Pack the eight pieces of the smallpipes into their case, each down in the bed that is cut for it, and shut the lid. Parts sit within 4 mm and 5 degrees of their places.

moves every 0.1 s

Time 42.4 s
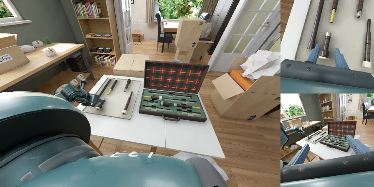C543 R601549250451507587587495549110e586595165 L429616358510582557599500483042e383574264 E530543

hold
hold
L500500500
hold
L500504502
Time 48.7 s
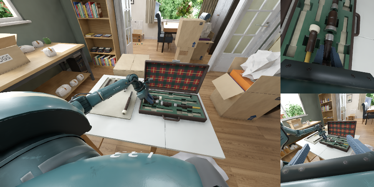C543 R601549250451507587587495549110e586595165 L521624364562578490484500401020e430586321 E530543

L500506500
L500505500
L500505500
L500504500
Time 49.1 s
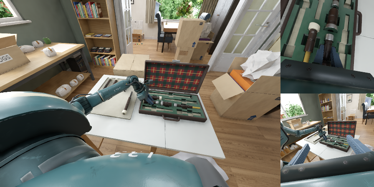C543 R601549250451507587587495549110e586595165 L521626364562578490484500401020e430586320 E530543

hold
hold
L500501500500500500514
L500501500500500500505
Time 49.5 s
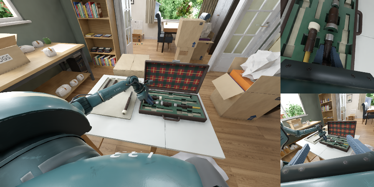C543 R601549250451507587587495549110e586595165 L521626364562578490484500401025e430587320 E530543

hold
hold
hold
hold
R501495508500500500460 L500492500
